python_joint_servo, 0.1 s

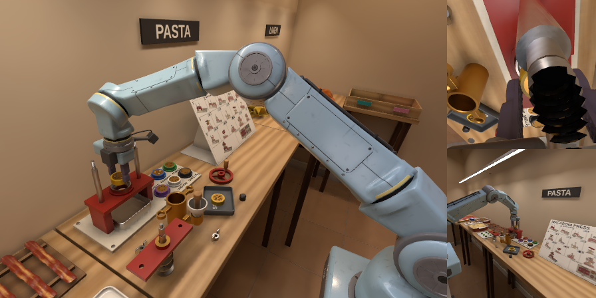R joints 11 56 32 65 -51 79 -90, 709 41 146, 0 0 -100, 100 -3 0, 41. Torso joints 585. Base. Camera 266 385 528, 38 -79 -48, -88 -46 7
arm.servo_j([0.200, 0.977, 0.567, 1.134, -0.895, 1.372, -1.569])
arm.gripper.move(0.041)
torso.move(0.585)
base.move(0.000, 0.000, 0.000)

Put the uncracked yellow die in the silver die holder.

arm.servo_j([0.202, 0.979, 0.566, 1.138, -0.894, 1.366, -1.567])
arm.gripper.move(0.032)
